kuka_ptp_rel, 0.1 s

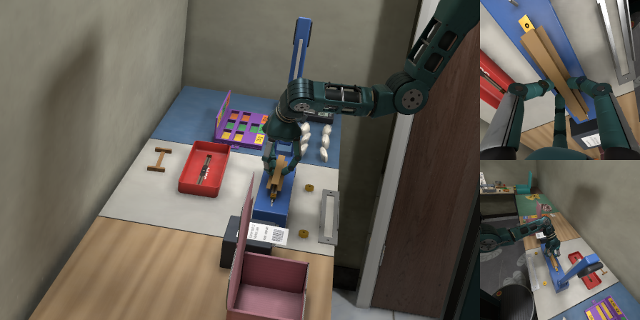R joints -19 14 79 -39 -84 -102, 476 64 113, 0 0 -100, -52 85 0, 23, tips 0 -19 152, 19 11 153, -17 10 152. Torso joints 833. Base. Camera 356 1818 938, 11 -90 -42, -98 -17 11

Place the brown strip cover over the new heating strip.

PTP_REL {A1 -0.16, A2 0.29, A3 -0.53, A4 -0.14, A5 -0.15, A6 -0.25}
GRIP(8.3)
